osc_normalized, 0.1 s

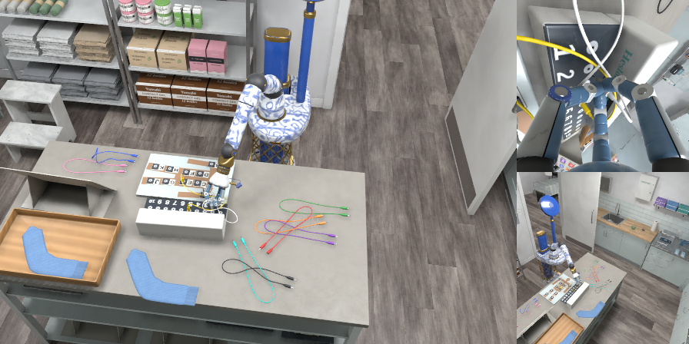R 728 -203 98, 67 -22 -71, 67 -24 70, 1, tips 0 -6 143, 9 1 144, -10 1 144. Base. Camera 1945 115 1796, -64 -6 -76, -11 99 1

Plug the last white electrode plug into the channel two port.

[0.000, 0.000, 0.000, 0.000, 0.000, 0.000, 0.73, 0.000, 0.000, 0.000, 0.000, 0.000, 0.000, 0.000, 0.000, 0.000, 0.000, 0.000, 0.000]
